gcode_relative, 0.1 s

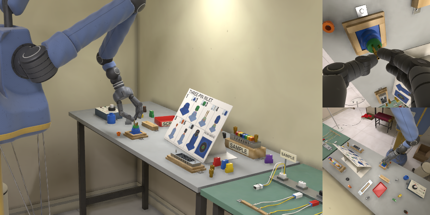R 677 -133 106, 18 -44 -88, 86 -36 35, 6, tips 0 -8 176, 15 10 175, -15 30 178. Camera -1012 -2245 859, 65 72 -25, 75 -66 1

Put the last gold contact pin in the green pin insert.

G91 G1 X1.0 Y0.3 Z-2.2 A0.0 B0.0 C0.0 S0.0
